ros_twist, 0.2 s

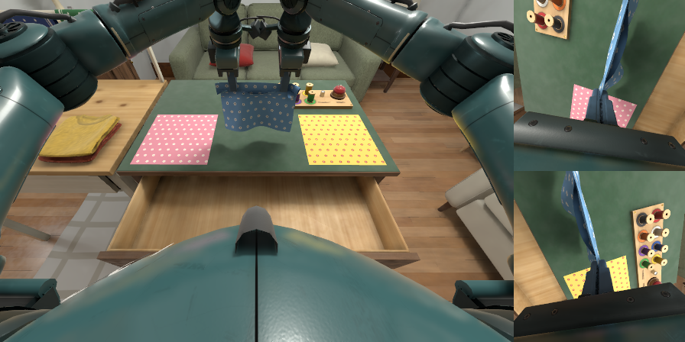R 610 -76 977, 24 1 -97, 97 -2 24, 2. L 614 66 976, 25 1 -97, -97 1 -25, 2. Base. Head 0 52. Camera 104 0 1237, 62 0 -79, 0 -100 0

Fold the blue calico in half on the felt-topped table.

right_twist: {linear: {x: 0.093, y: -0.001, z: 0.022}, angular: {x: 0.00, y: -0.30, z: 0.00}}
right_gripper: {position: 0.005}
left_twist: {linear: {x: 0.095, y: 0.001, z: 0.019}, angular: {x: 0.00, y: -0.30, z: 0.00}}
left_gripper: {position: 0.005}
cmd_vel: {linear: {x: 0.000, y: 0.000}, angular: {z: 0.00}}
head: {pan: 0.00, tilt: 0.00}
